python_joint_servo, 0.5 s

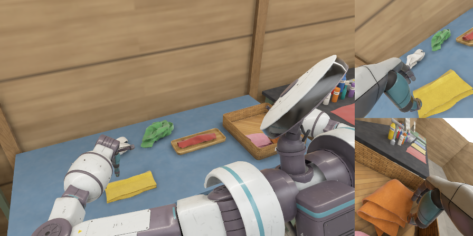R joints 62 59 -46 91 34 -107 116, 676 -583 851, 0 0 -100, -13 -99 0, 42, tips 21 27 153, 30 89 155, 6 89 155. L joints 76 73 -59 108 57 -59 39, 718 432 971, 1 0 -100, -100 0 -1, 59, tips 21 -18 153, 30 -98 155, 6 -98 155. Torso joints 485. Base. Camera -343 499 1898, 78 -29 -55, -38 -93 -4
right.servo_j([1.088, 1.023, -0.808, 1.584, 0.591, -1.860, 2.020])
right.gripper.move(0.042)
right.move_thumb(0.021, 0.027, 0.153)
right.move_index(0.030, 0.089, 0.155)
right.move_middle(0.006, 0.089, 0.155)
left.servo_j([1.326, 1.266, -1.024, 1.878, 0.991, -1.025, 0.677])
left.gripper.move(0.059)
left.move_thumb(0.021, -0.018, 0.153)
left.move_index(0.030, -0.098, 0.155)
left.move_middle(0.006, -0.098, 0.155)
torso.move(0.485)
base.move(0.000, 0.000, 0.000)

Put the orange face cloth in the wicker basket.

right.servo_j([1.089, 1.009, -0.811, 1.563, 0.581, -1.868, 2.033])
right.move_thumb(0.022, 0.027, 0.153)
left.gripper.move(0.060)
